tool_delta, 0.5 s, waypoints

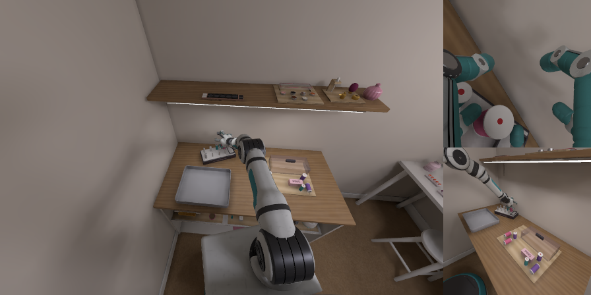R 6 887 918, -35 56 75, 93 25 25, 88, tips 0 -51 146, 49 -16 146, 30 42 146, -31 42 146, -51 -15 146. Base. Camera 1822, 0 73 68, 100 0 0

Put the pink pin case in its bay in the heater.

R517495488500500500501t500499500i500500500m500500500r501500500l500500500
